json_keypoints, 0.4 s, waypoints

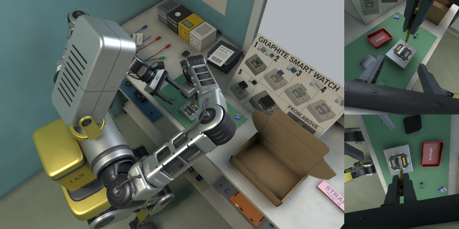R 435 20 125, 0 0 -100, 99 17 0, 8. L 385 96 104, 47 -63 -62, -80 -59 0, 70. Base. Camera 90 -458 1017, 22 45 -86, 85 -52 -5
{"right": {"points": [434.9, 19.6, 245.0, 420.7, 17.5, 125.0, 448.8, 22.4, 125.0]}, "left": {"points": [328.7, 171.6, 177.9, 349.1, 69.2, 103.7, 421.2, 122.5, 104.1]}, "base": [0.0, 0.0, 0.000]}

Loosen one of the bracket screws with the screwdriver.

{"right": {"points": [432.8, 18.6, 244.0, 427.6, 10.0, 124.1, 437.6, 27.4, 124.0]}, "left": {"points": [329.0, 171.3, 177.7, 349.4, 68.9, 103.5, 421.5, 122.1, 103.9]}, "base": [-0.2, 0.0, 0.000]}
